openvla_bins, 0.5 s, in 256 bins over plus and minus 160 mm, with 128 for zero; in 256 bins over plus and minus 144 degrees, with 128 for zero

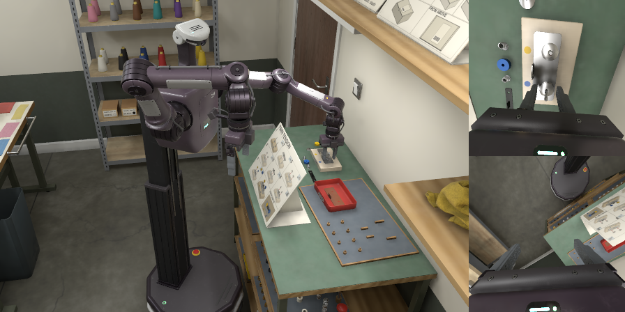R 14 17 1330, 1 84 55, 36 -51 78, 110. L 473 4 2144, 0 84 55, 99 -7 10, 38. Base. Camera 1238, -1 -84 -55

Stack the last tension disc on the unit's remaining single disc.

128 128 128 128 128 128 255 128 118 122 128 128 128 88 128 128 128
